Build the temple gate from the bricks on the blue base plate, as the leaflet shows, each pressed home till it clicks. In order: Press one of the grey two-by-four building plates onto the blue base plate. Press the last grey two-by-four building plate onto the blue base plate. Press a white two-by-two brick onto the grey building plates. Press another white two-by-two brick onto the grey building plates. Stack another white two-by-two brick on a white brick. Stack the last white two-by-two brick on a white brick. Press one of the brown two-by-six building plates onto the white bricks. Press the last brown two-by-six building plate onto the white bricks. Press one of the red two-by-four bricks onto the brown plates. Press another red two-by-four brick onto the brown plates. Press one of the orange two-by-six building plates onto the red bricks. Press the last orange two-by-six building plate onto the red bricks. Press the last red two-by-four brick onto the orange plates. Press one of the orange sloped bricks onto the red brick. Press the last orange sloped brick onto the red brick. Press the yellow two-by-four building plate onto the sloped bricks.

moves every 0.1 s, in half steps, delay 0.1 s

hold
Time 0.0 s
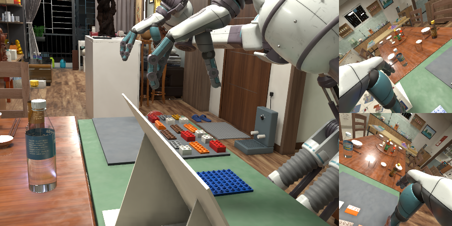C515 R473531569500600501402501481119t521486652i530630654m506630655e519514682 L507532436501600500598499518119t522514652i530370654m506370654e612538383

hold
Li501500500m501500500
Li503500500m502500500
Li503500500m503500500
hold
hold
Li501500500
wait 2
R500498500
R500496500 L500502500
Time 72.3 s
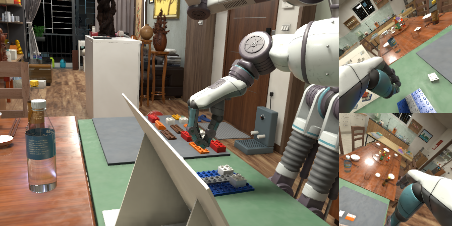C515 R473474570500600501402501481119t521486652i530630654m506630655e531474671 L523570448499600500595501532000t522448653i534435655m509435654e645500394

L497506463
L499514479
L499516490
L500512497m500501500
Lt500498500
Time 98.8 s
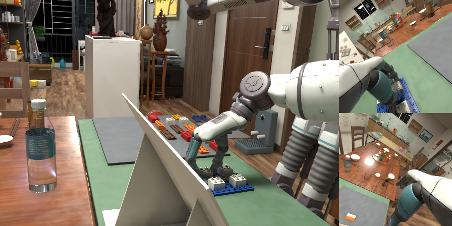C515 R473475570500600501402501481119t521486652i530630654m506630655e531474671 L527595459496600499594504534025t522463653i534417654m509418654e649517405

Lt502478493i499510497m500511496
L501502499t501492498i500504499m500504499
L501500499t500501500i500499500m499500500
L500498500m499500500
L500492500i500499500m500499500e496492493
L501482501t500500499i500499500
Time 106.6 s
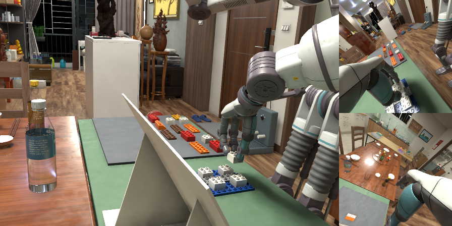C515 R473474570500600501402501481119t521486652i530630654m506630655e531474671 L546581456500600502536502407025t521466653i534420655m509420655e641478386

L506530466
L502528484500498500500
L500520494
L500510500
hold
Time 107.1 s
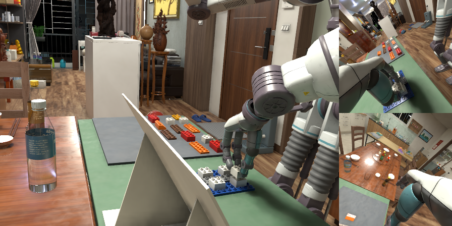C515 R473474570500600501402501481119t521486652i530630654m506630655e531474671 L547587449500600502537502407025t521466653i534420655m509420655e643478386

hold
hold
L501502504497502500500
L501502507
L501502507497500500500
L501502501
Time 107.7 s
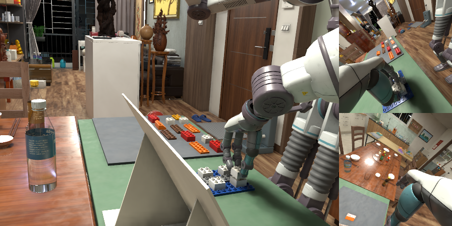C515 R473474570500600501402501481119t521486652i530630654m506630655e531474671 L547588450500600501536501407025t521466653i534420655m509420655e643478386

L500504500e496496499
L500506500
L500508500
L500510500
L500514500
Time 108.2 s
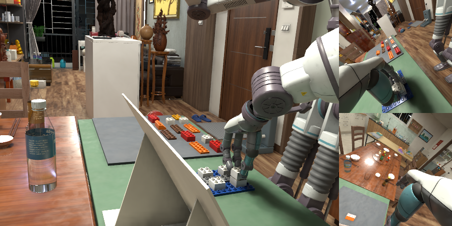C515 R473474570500600501402501481119t521486652i530630654m506630655e531474671 L547589450500600500536500407025t521466653i534420655m509420655e642478386

L500518500
L500518500
L501518499
hold
hold
L501510499
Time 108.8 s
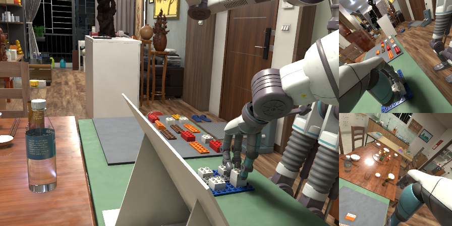C515 R473475570500600501402501481119t521486652i530630654m506630655e531474671 L547590450500600500536500407025t521466653i534421654m509421654e642479386

L501504499
L500504500
L500504500
hold
hold
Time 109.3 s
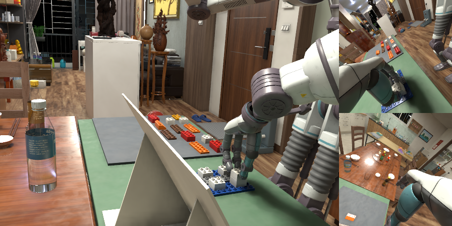C515 R473474570500600501402501481119t521486652i530630654m506630655e531474671 L547590450500600500536500407025t521466653i534420654m509421654e642479386

L501502499t502478494i499511497m500511496
Lt501492499i500504499m500504499
L500500500t500501500i500499500m499500500
L500498500m499499500
L500490500i500499500
L500480500t500500499i500499500m500499500
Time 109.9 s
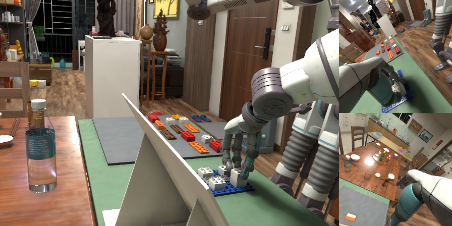C515 R473474570500600501402501481119t521486652i530630654m506630655e531474671 L547589450500600500536500407030t521469653i534419655m508419655e642479386

L499464507t500502500i500497500m500497500
L497458520t500503500i500495500m501495500
L493462549
L488478579
L485490602e456532512
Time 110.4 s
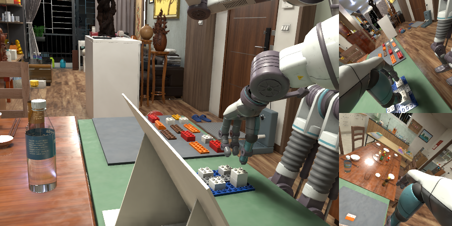C515 R473474570500600501402500481119t521486652i530630654m506630655e531474671 L546580457500600500536500407036t521471653i534414655m509414655e642476385

L482498613e449540517
L481502614503500500500t500500501e446548522
L482504616e445554527
L484502614e443556531
L482502616e442558535
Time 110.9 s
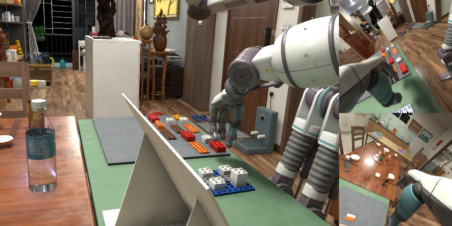C515 R473474570500600501402501481119t521486652i530630654m506630655e531474671 L541580486500600501536500407037t521471654i534414655m509414655e629487390

L482502616e439558541
L482504616501498501500
L482504613
L482504607
L485510596501500501500
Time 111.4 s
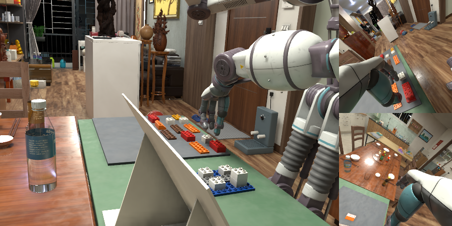C515 R473474570500600501402501481119t521486652i530630654m506630655e531474671 L537581516500600501537501407036t521471654i534414655m509414655e613503401

L488518579
L493526555
L496530532
L499526513
L500516503
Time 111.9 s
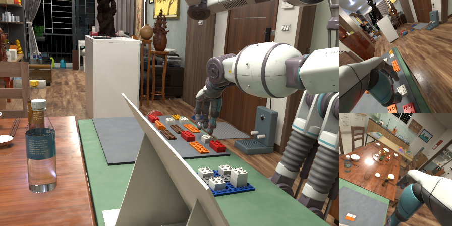C515 R473474570500600501402501481119t521486652i530630654m506630655e531474671 L534587532500600501537501407036t521471654i534414655m509414655e604514413

L500508500
hold
hold
hold
L506500497
L507502496
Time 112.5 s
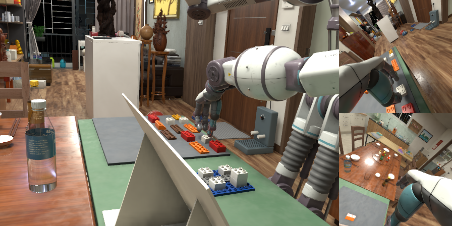C515 R473474570500600501402501481119t521486652i530630654m506630655e531474671 L534588532500600502537502407036t521471654i534414655m509414655e604515414

L507506496
L503510500
L500518500500502500500
L500522500
L500520500
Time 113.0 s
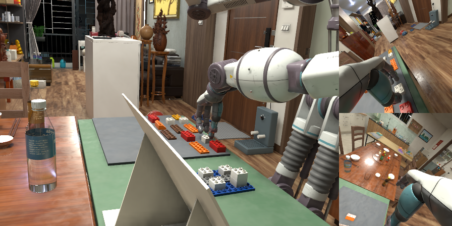C515 R473474570500600501402501481119t521486652i530630654m506630655e531474671 L535590531499600502537502407036t521471654i534414655m509414655e606516413

L500516500
L500510500
L500506500
hold
hold
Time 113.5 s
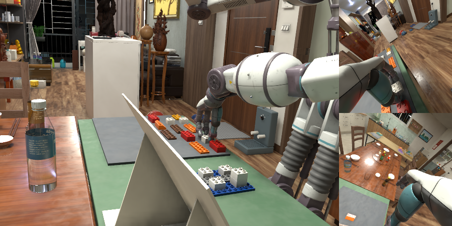C515 R473474570500600501402501481119t521486652i530630654m506630655e531474671 L535594531500600502536502407036t521471654i534414655m509414655e606517414

Lt501496500i500502500m500502500
Lt501493500i500505500m500506500
Li500505500
Lt500498500i500505500m500506500
Lt500493498i499503499m500503498
Lt501481494i499507497m499508496
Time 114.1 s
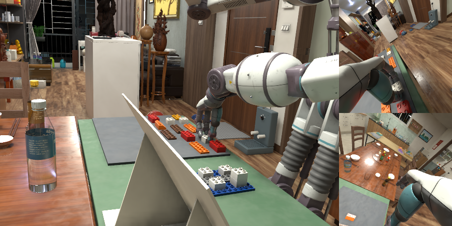C515 R473474570500600501402501481119t521486652i530630654m506630655e531474671 L535594531499600502536502407029t521467654i534418655m509418655e606517414

Lt503470490i498512496m499512494
Lt503469489i498514496m499514494
L500498500
L500490500t503471490
L500476500
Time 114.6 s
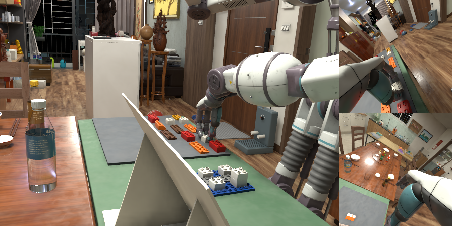C515 R473474570500600501402501481119t521486652i530630654m506630655e531474671 L535594531499600502536502407026t522464653i533418654m509419654e606517414

L500460497
L501450493e496474482
L503454469e506464469
L506462443e521454456
L508474414
